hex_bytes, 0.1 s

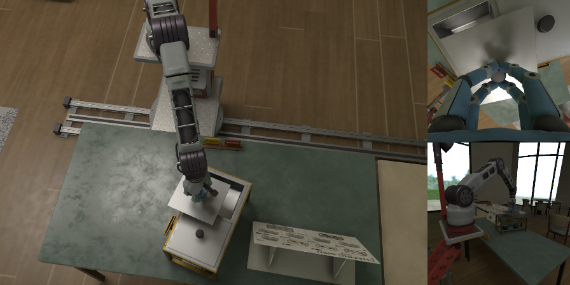R -59 1316 477, 3 100 -3, -64 -1 -77, 0, tips 20 -6 146, 18 7 146, -18 5 147, -18 -7 147. Base. Camera 1607, 0 89 46, 100 0 0

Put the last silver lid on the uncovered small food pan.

8147EA8508037F97E1FEF800800800800800800800800800800800800800800800
